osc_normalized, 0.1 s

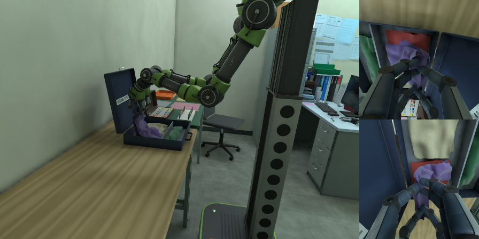R 644 -26 986, 3 11 -99, -100 -1 -3, 0, tips 0 -5 146, 12 9 145, -12 7 147. L 643 57 986, 3 -10 -99, 100 1 3, 0, tips 0 5 144, 12 -8 143, -12 -4 147. Base. Camera 227 1206 1356, 14 -94 -31, -99 -16 5

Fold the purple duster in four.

[0.024, -0.005, -0.026, -0.005, -0.018, 0.001, 0.99, 0.000, 0.000, 0.000, 0.000, 0.000, 0.000, 0.000, 0.000, 0.000, 0.025, 0.001, -0.031, 0.000, -0.016, 0.000, 1.00, 0.000, 0.000, 0.000, 0.000, 0.000, 0.000, 0.000, 0.000, 0.000, 0.000, 0.000, 0.000]
